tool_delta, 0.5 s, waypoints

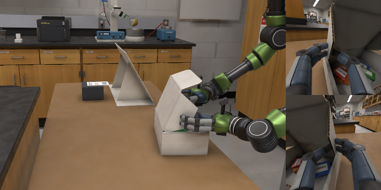R 133 335 1075, -94 0 -35, -35 0 94, 0, tips 0 -5 141, 12 10 146, -12 12 146. L 148 337 858, -97 0 25, 25 1 97, 0, tips 0 -4 141, 12 -20 146, -12 -21 146. Base. Camera 464, 1 29 96, 100 -3 0

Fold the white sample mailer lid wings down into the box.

R501502500501499500506t500496500i500504500m500504500 L502501500500499499506t500504500i500496500m500496500 B500500500
